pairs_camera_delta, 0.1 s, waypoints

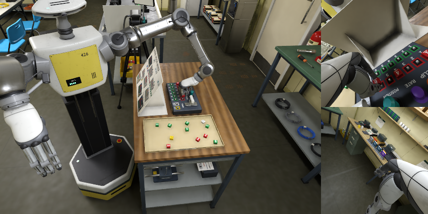R -314 123 548, -3 72 69, 57 58 -58, 104, tips 9 -10 133, 25 112 135, 7 113 135, -11 113 131. L 152 -83 1283, -8 72 69, 99 -3 15, 5, tips 16 -36 134, 17 -66 135, 7 -49 67, -11 -47 60. Base. Camera 899, 3 -72 -69

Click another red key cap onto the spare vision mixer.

R: position x=+0 y=+0 z=+0 rotation rx=+0.0 ry=+0.0 rz=+0.0 | L: position x=+0 y=+7 z=+9 rotation rx=-0.3 ry=+0.1 rz=-0.3 grip=-5 thumb thumb_x=+3 thumb_y=-35 thumb_z=-16 index index_x=+7 index_y=+35 index_z=-18 middle middle_x=+0 middle_y=+0 middle_z=+1 ring ring_x=+0 ring_y=+0 ring_z=+0 | base forward=+0 left=+1 turn_left=+0.0
